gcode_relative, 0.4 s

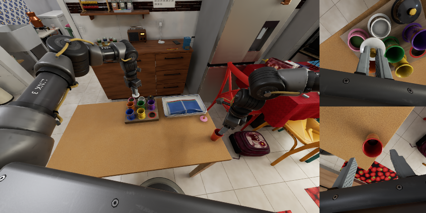R 457 -277 138, 0 0 -100, 87 -49 0, 66. L 647 264 134, -1 -1 -100, -49 -87 1, 13. Base. Camera 127 12 634, 64 10 -76, 15 -99 0

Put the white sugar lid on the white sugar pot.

T2 G91 G1 X16.7 Y-22.8 Z-28.4 A0.0 B0.0 C0.0 S7.8
